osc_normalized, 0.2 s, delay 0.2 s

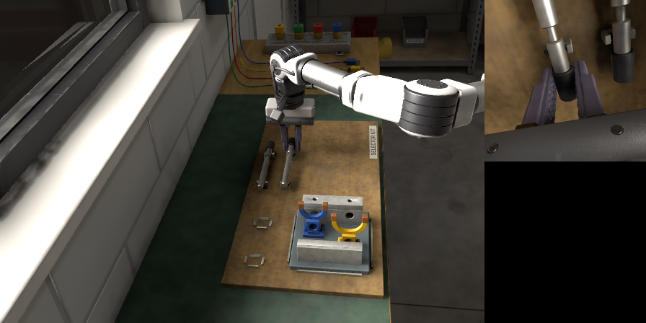R 752 44 40, 1 -1 -100, 100 4 1, 19. Camera 548 1147 782, 24 -79 -57, -97 -23 -9

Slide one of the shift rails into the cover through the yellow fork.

[-0.212, 0.047, -0.001, 0.000, 0.000, 0.000, 0.99]
